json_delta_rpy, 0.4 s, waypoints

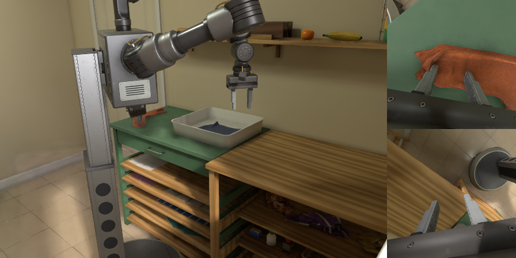R 432 -290 342, 0 0 -100, -98 22 0, 48. L 192 682 16, 0 0 -100, 27 96 0, 51. Base. Camera -150 -1420 704, 30 89 -34, 94 -33 -4

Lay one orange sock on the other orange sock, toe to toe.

{"right": {"position": {"x": 0.3, "y": 1.1, "z": 0.3}, "rotation": {"roll": -0.1, "pitch": 0.0, "yaw": 0.0}}, "left": {"position": {"x": 0.8, "y": 4.6, "z": -3.6}, "rotation": {"roll": -0.2, "pitch": 0.0, "yaw": 0.0}, "grip": 0.37}}
